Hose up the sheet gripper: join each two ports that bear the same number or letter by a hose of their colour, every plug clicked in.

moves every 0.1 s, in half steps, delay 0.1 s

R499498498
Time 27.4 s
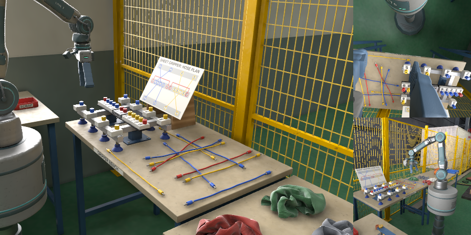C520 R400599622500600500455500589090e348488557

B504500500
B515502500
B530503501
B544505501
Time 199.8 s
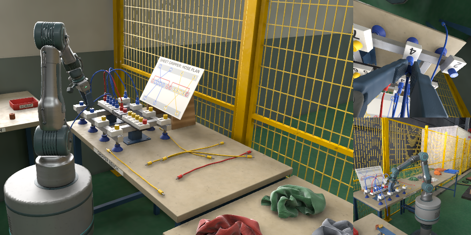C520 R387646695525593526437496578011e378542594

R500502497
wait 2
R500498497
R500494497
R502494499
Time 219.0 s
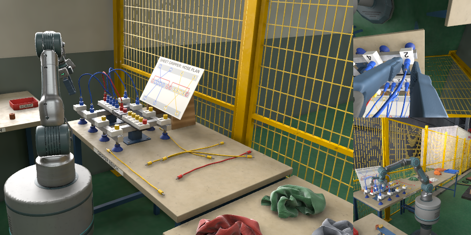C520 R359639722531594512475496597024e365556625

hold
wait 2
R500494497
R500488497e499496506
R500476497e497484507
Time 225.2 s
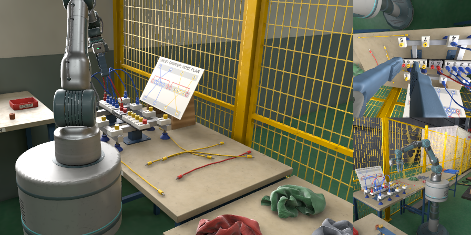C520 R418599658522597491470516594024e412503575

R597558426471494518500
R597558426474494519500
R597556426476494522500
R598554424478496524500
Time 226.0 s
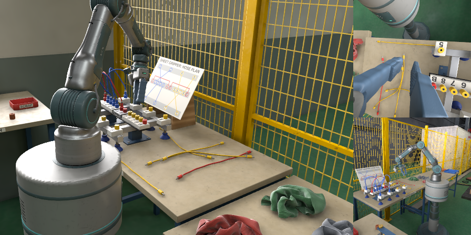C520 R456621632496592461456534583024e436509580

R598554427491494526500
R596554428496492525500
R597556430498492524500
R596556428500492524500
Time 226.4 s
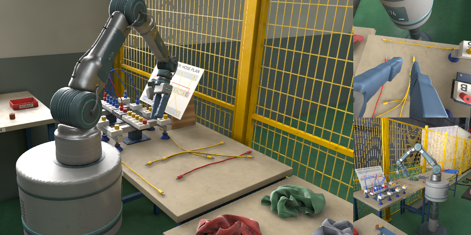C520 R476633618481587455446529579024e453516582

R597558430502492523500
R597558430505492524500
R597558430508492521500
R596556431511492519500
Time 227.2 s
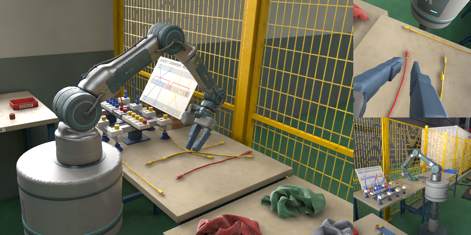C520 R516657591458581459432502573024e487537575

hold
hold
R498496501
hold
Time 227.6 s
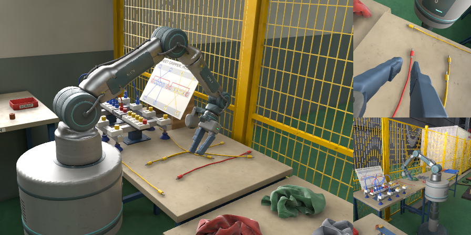C520 R519659589458581460431500572024e491540573

R485508489491496509500
R455526468476492525500
R431544451458488540500
R423552444449486549500
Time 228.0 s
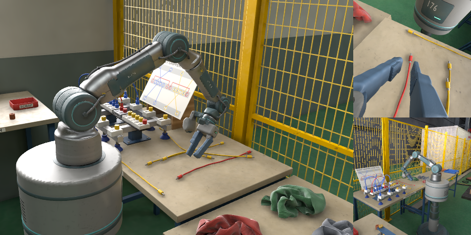C520 R515661586454575453429500570024e492545576

R436556452453486544500
R462560468471492528500
R486554483487496512500
R496540491
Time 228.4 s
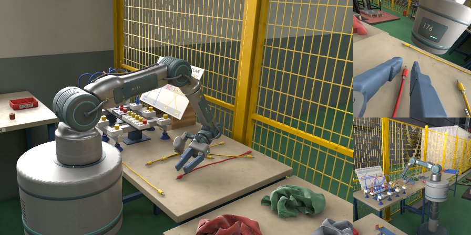C520 R504673578442543431423500564024e496570584

R498524497
R499514498
R499508498
hold
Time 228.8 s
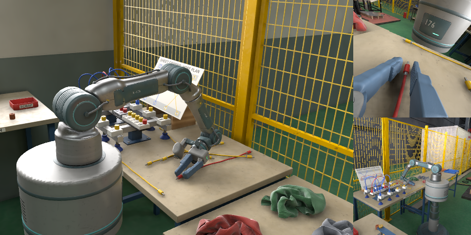C520 R503679577442541430423500564024e497577585

hold
R500500493
R502500489500500500495
hold
R500500490
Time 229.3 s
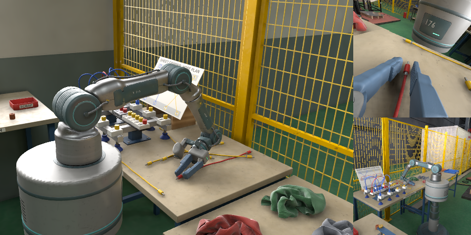C520 R503679577442541430423500564024e497577585

hold
R497500492502498499481
hold
R498500494500500500500
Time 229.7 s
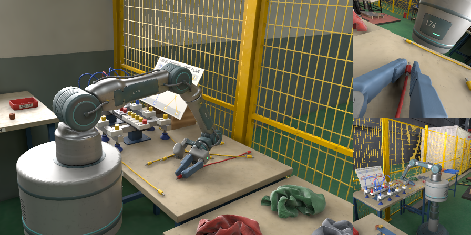C520 R504679576442541429423500563012e497577584

hold
R498498497
R499490498
R500478500
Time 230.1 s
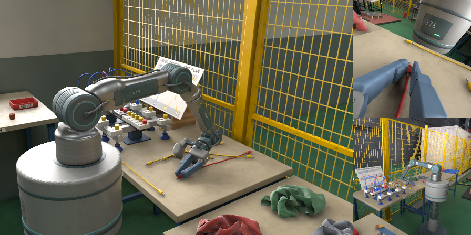C520 R504679576442541429423500563011e497577584

R505460504
R507452507
R505464506
hold
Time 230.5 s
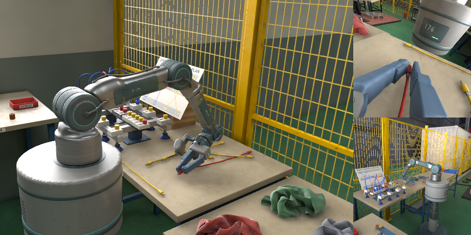C520 R504674576442541429423500563011e496572584

hold
hold
R498460501502498499500
R497420507505496496500
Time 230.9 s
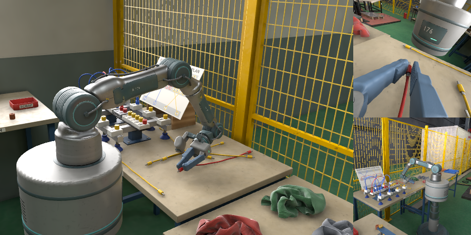C520 R505671577442541429423500563011e496571584

R496386522510488490500
R491378536516480488500
R491376549521474485500
R490378554526472484500
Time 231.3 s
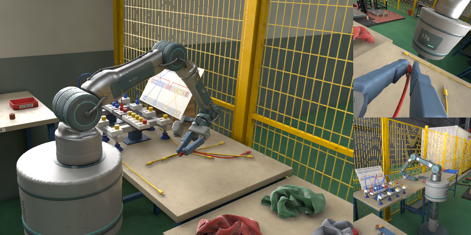C520 R504652581450548428418500557011e489551584

R489380557528470485500
R489380560529466486500
R487382561531464488500
R484384563535462490500
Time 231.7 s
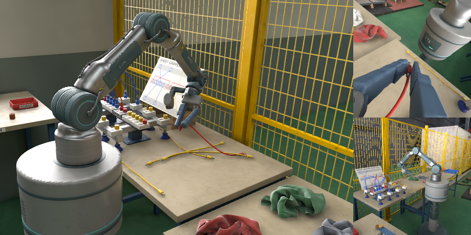C520 R502631592469564430409500541011e471526581

R481384566536460492500
R478384565535456494500
R473384566535452497500
R469388567534450500500
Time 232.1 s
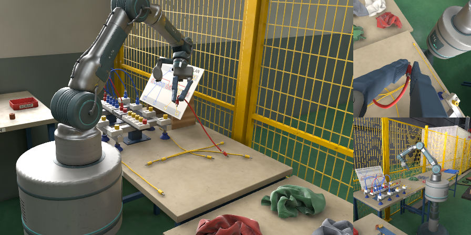C520 R498605607494583445400500510011e454509572

R462388567534446503500
R455390564533444505500
R442394564533440511500
R430402560532438514500
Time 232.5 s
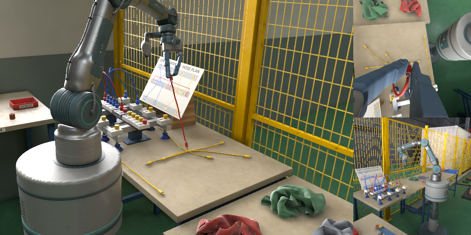C520 R491583621510594467404500472011e440499561

R412414556530436518500
R395424549528438522500
R382438541526438526500
R372446535524440530500
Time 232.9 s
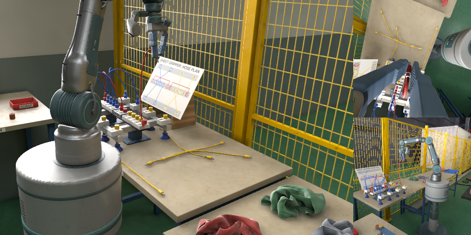C520 R474565633508599491425500433011e431493552

R368456529521442532500
R363460525517444534500
R361466523514446537500
R360470522511446536500
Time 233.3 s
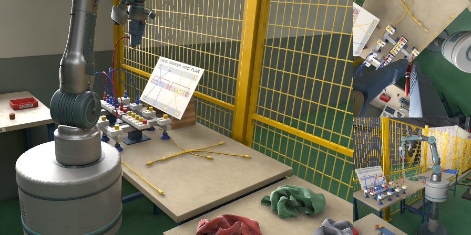C520 R448556639489599505459500409011e426491546

R363478529508448531500
R368486539503450525500
R374500554501454514500
R382510565501456504500
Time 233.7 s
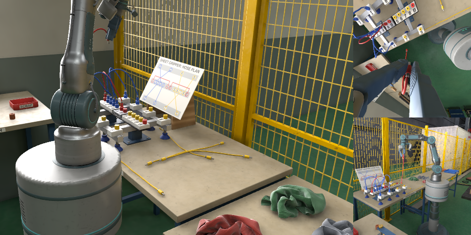C520 R420551645468595502495500400011e424492551

R388518573500460497500
R396522575501466494500
R409524568501472492500
R426520555503480493500
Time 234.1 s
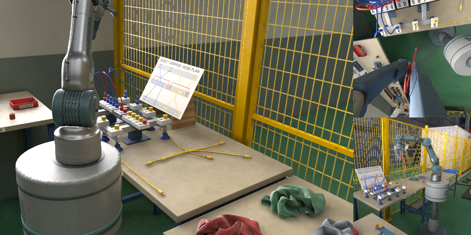C520 R398554660470595492523499403011e418500570

R456512532502488496500
R483504510
hold
hold
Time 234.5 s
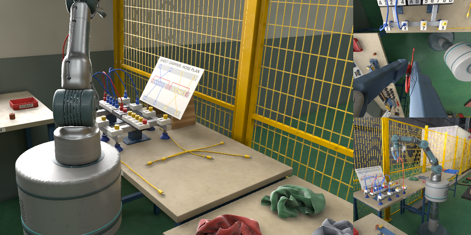C520 R387557668474596490533499406011e413506580

hold
hold
hold
hold
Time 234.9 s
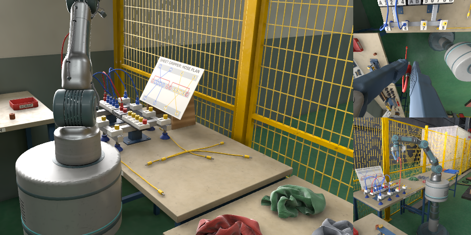C520 R387557668474596490533499406011e413506580

R498498494
hold
hold
hold
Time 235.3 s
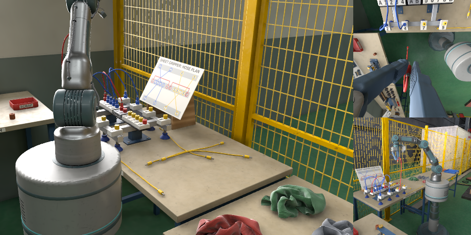C520 R387557668474596490533499406010e413506580

hold
hold
R499504496
R498538494495500504500
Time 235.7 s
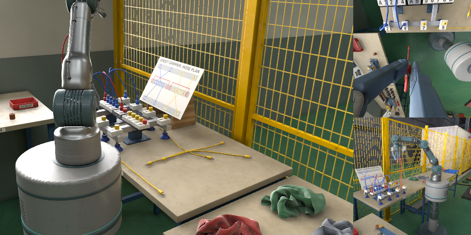C520 R387557668474596490533499406010e413506580

R499580491489500508500
R501616492485502513500
R505632494485502513500
R513636501489502513500
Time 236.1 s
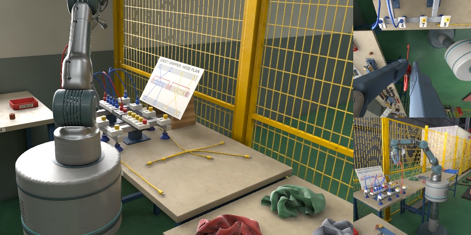C520 R387572667469594484533495406010e414508582

R521634509493502510500
R539626524497502507500
R555618535499502506500
R574602548501506504500
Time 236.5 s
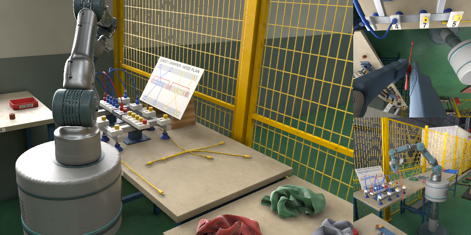C520 R392599669462590478532491406010e418515591

R589588555501512504500
R599574562502518503500
R603570561503522500500
R606568562505522496500
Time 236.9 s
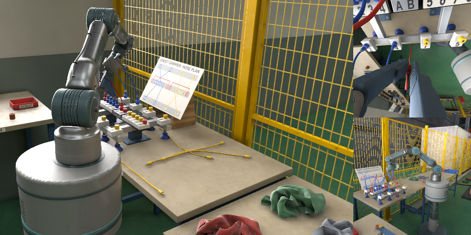C520 R409619681458588480526491404010e427530603

R602570560507522493500
R586566551507520490500
R565560539507516490500
R539546524
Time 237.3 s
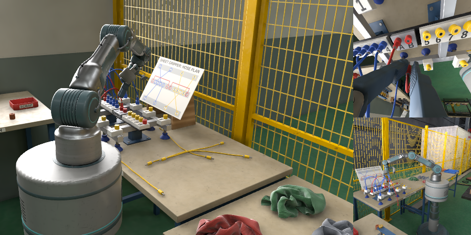C520 R429633693458590489512493401010e438546611

R520534510
R507518503
hold
hold
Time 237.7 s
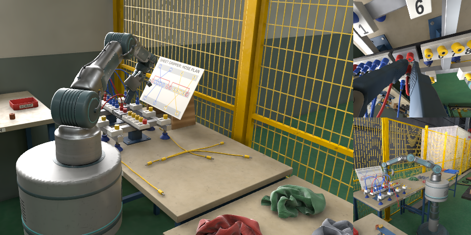C520 R435642697460591492508495400011e440552613

hold
hold
hold
R499494496
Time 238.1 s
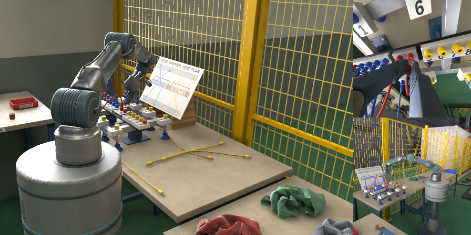C520 R435642697461592493508495400011e440552613

hold
hold
hold
R496506495
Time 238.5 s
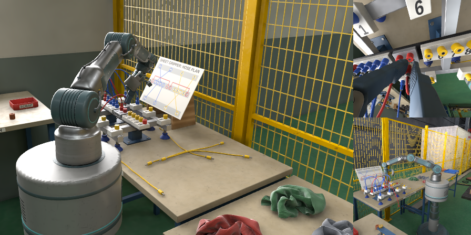C520 R435641697461592493508495400011e440552613

R495514496
R495516496
R496512498
R498508497
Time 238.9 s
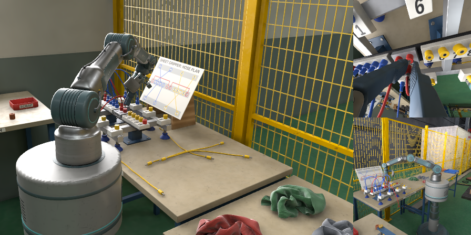C520 R434644697461592492508495400011e440553614

R498508497
R499508496
R499508496
hold
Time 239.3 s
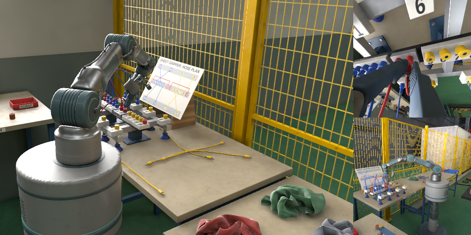C520 R434646697461592493508495400011e440554614

R499506496
hold
hold
hold
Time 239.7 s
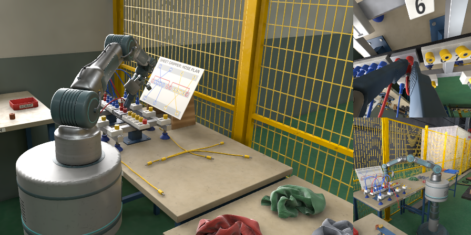C520 R434646697460591493508496400011e440554614

hold
R499506496
R499512496
R499516496
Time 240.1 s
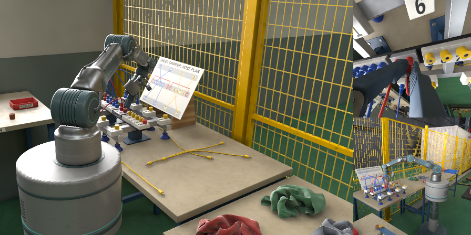C520 R434647697460591493508496400011e440554614

R499522496
R498526497
R498530497
hold
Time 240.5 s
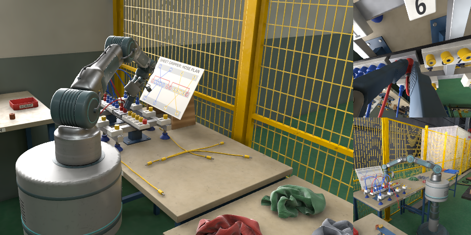C520 R434648697460591493508496400011e441556615

hold
hold
hold
R499512496
R499502496
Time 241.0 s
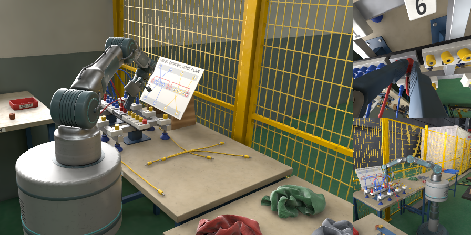C520 R434649697459591493508496400010e441557615

R499496496
R499492496
R499490496
hold
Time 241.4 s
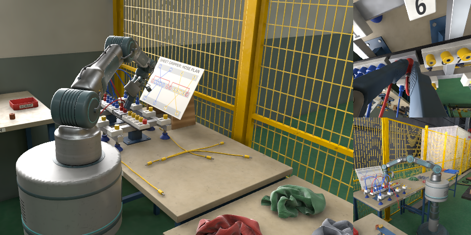C520 R434649697460591492508495400011e441556615

hold
R499490496500500500510
R499490496501500502509
hold
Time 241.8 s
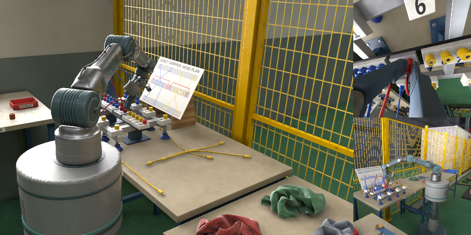C520 R434648697461592492508495400020e440555614

R499498496500500500500
hold
R497498492
R507486493500500500504
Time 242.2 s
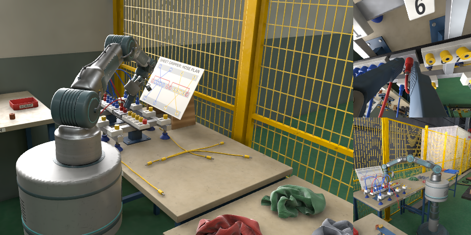C520 R434648697460592492508495400020e440554614

R523466494
R549450487494504499500
R575442468484512499500
R594450445472522495500
